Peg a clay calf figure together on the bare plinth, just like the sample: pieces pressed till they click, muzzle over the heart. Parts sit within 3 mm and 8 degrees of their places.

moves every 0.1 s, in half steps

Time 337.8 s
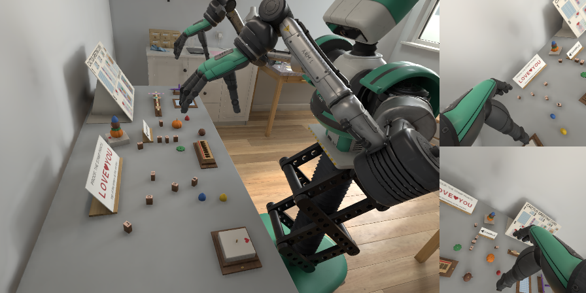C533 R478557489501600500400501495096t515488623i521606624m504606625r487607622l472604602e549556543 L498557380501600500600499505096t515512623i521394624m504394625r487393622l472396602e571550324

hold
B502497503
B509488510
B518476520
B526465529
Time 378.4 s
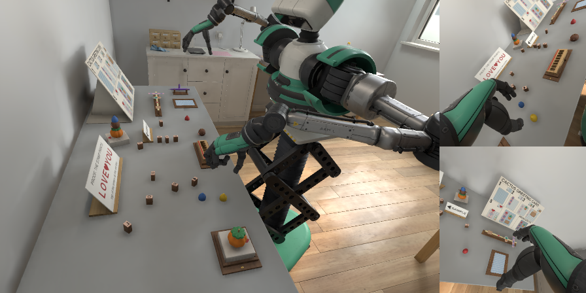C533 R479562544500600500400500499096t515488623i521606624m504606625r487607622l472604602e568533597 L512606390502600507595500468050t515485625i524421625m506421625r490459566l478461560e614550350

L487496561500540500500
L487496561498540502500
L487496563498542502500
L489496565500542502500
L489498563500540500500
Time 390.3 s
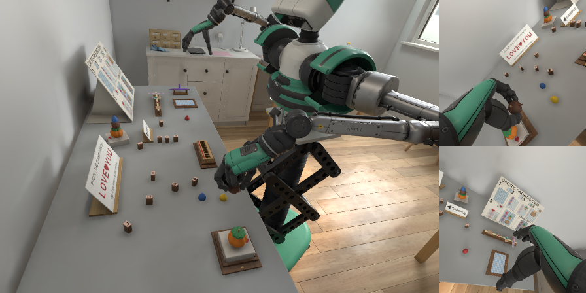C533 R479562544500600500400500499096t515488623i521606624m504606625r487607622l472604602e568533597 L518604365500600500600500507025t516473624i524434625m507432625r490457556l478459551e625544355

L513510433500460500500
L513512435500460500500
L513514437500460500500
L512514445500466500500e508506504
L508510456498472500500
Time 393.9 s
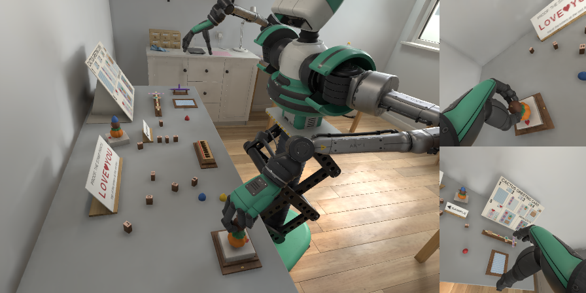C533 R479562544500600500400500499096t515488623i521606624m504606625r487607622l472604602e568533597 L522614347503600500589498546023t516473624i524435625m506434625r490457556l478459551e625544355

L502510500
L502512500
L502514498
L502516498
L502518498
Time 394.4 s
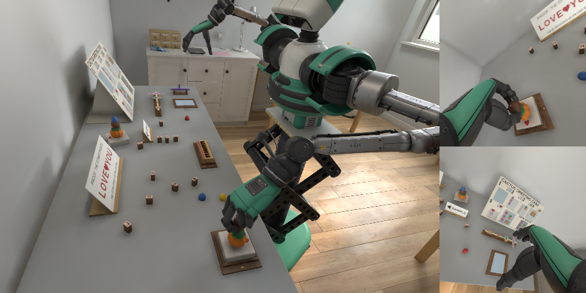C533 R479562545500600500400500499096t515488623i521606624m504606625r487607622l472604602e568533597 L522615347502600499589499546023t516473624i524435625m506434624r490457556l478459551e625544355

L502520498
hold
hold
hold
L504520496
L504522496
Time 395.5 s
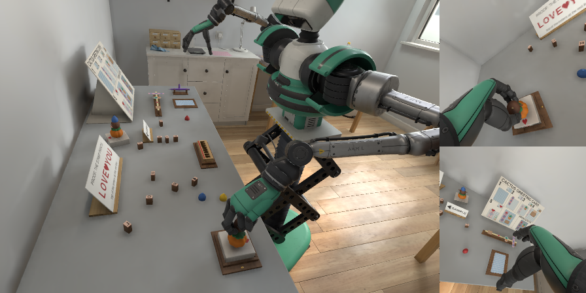C533 R479562544500600500400500499096t515488623i521606624m504606625r487607622l472604602e568533597 L522617347503600500589498546021t515473624i524438624m506436624r490457556l478459551e625544355

L498500498
hold
hold
hold
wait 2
L498502496
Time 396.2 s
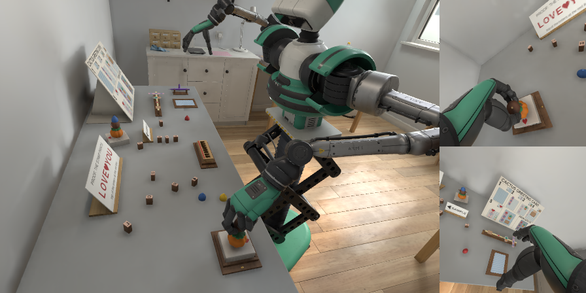C533 R479562545500600500400500499096t515488623i521606624m504606625r487607622l472604602e568533597 L522617347503600500589498546021t515473624i524438625m506435624r490457556l478459551e625544355

L498504496i498511497m500511495
L498506496
L498508496
L498508496
L498508496
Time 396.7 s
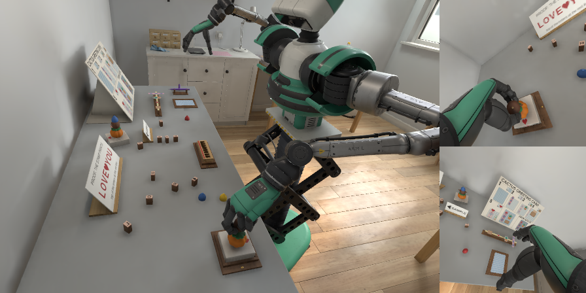C533 R479562545500600500400500499096t515488623i521606624m504606625r487607622l472604602e568533597 L522617347503600500589498546021t515473624i524438625m506436624r490457556l478459551e625544354

hold
L498508496
hold
hold
L498508496
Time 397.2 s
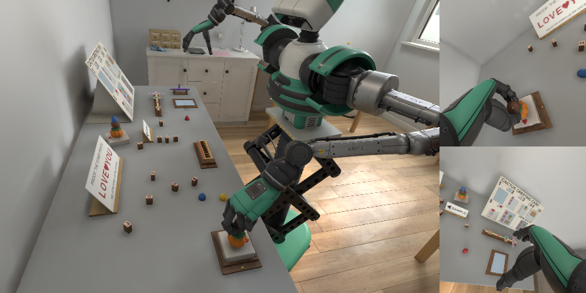C533 R479562545500600500400500499096t515488623i521606624m504606625r487607622l472604602e568533597 L522617347503600499589498546021t515473624i524438625m506436623r490457556l478459551e625544354

L498510496t504471490
L498512496
L498514496
hold
hold
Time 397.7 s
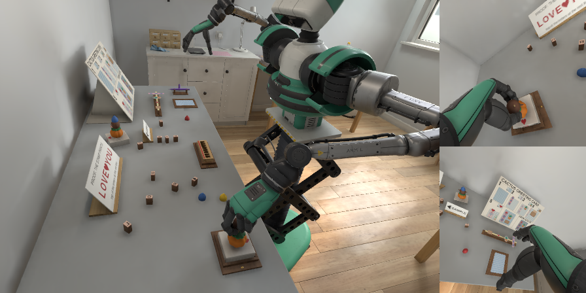C533 R479562545500600500400500499096t515488623i521606624m504606625r487607622l472604602e568533597 L522619347503600500589498546019t518472624i524438625m506438622r490457556l478459551e624544354

hold
Lt501472490i498511496m499507498
Lt499492497i498509497m500502501
Lm500502500
hold
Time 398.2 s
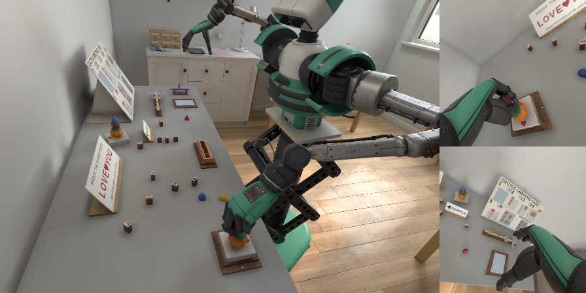C533 R479562544500600500400500499096t515488623i521606624m504606625r487607622l472604602e568533597 L521619347503600500589498546000t518450618i523442624m506445621r490457556l478459551e624544354

hold
Lt500491496i498512496m500506499
L500500500
L500496500t500490496i498513496
L502488500t501489495m499506497
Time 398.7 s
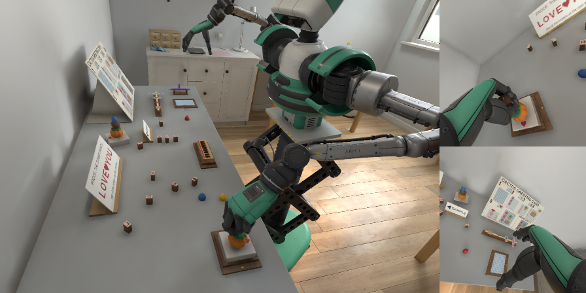C533 R479562544500600500400500499096t515488623i521606624m504606625r487607622l472604602e568533597 L521619347503600500589498546000t517450619i523444625m506446622r490457556l478459551e624544354

L502476500t501488495i498513495m499507497
L500464500
L486458499496500502500t501487494
L468458497494500502500t501493497i498509497m500504499
L440468495490502498500t500494498i498508497m500503499
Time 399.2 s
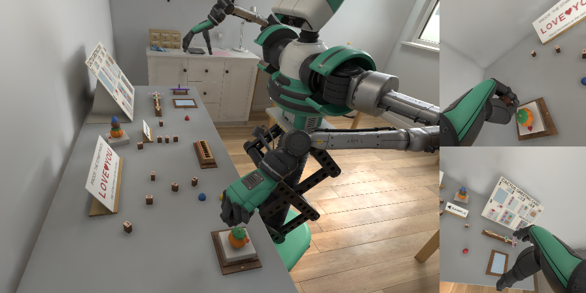C533 R479562544500600500400500499096t515488623i521606624m504606625r487607622l472604602e568533597 L517610346502600497589500546000t517451619i524445625m505446623r490457556l478459551e624544354

L419484489488500495500
L409502488488500495500t501492497i498509497m500504498
L409516488490500494500t501489495i498510496m500505497
L413530490490500496500t502487494i498512496m500507497
L417542490490500496500t502485492i497513495m500508497
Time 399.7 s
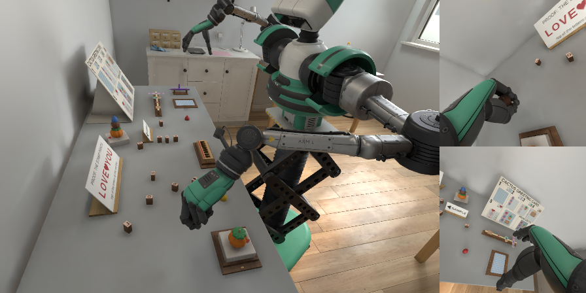C533 R479562544500600500400500499096t515488623i521606624m504606625r487607622l472604602e568533597 L496613343507599488589499546000t517450620i524445625m506447622r490457556l478459551e600549347

L430558491490500496500
L442568490t502484492i496513495
L460568494m499508496
L476560495i497514494e466512503
L490548498
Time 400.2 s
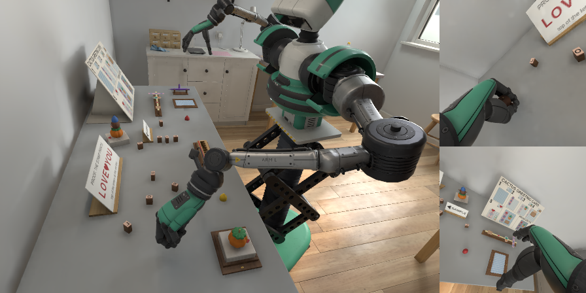C533 R479562544500600500400500499096t515488623i521606624m504606625r487607622l472604602e568533597 L484628341509598485589499545000t517450620i524445625m505447623r490457556l478459551e584555346

L496534498
L500520500t502486493i497512495m500507497
Lt501491496i498509496m500504498
hold
Lt502491496
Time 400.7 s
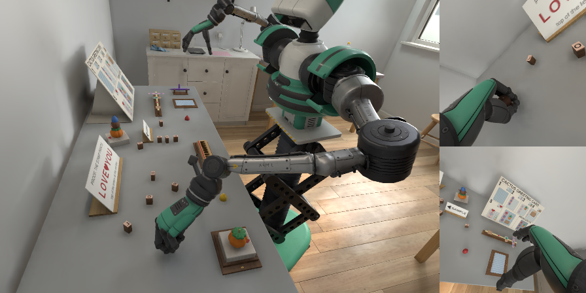C533 R479562544500600500400500499096t515488623i521606624m504606625r487607622l472604602e568533597 L484632341508598484589500545000t517451620i524445625m506447623r490457556l478459551e582556347

Li497509497
L500502500
L500504500
L500508500t502490496i498510496
L500508500
L500508500
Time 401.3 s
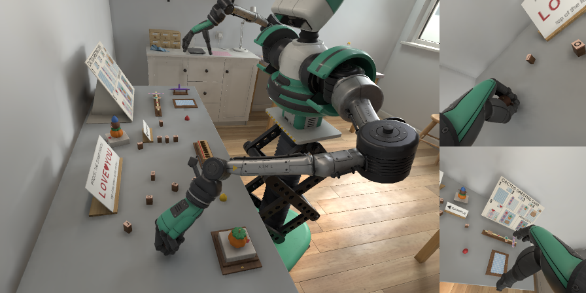C533 R479562544500600500400500499096t515488623i521606624m504606625r487607622l472604602e568533597 L484633341508598484589500545000t517451620i524445625m506447623r490457556l478459551e582556347

L500506500t502490495
L502506500
L500506500m500505498
L500506500i497510496
L500506500
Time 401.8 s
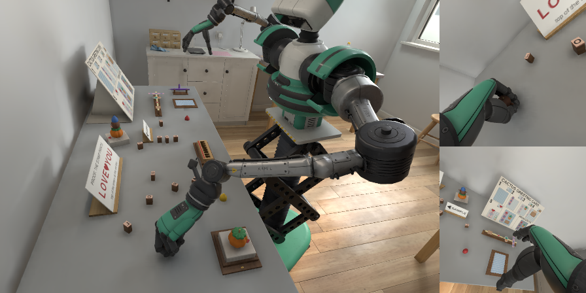C533 R479562544500600500400500499096t515488623i521606624m504606625r487607622l472604602e568533597 L484635341508598484589500545000t517451620i524445625m506447623r490457556l478459551e582557347

R500500500
L500500500t503486493i497511496m500507497
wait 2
Li498512495
hold
Lt503486493
L502500500t502491496i498507497m499504498
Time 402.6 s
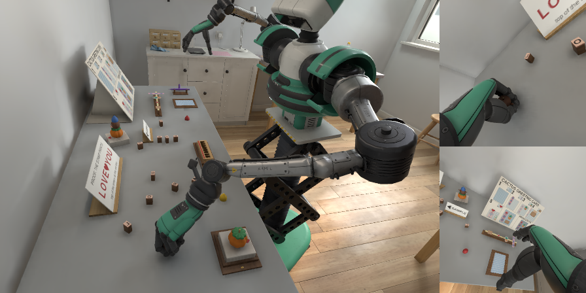C533 R479562544500600500400500499096t515488623i521606624m504606625r487607622l472604602e568533597 L484635341508598484589500545000t517451620i524445625m506447623r490457556l478459551e582557347

Lt500499500i499501500m500501500
Lt500501500i500499500m500499500
Lt500502500i500499500m500499500
Lt500502500i500498500m500498500
Lt500503500i499497500m500497500
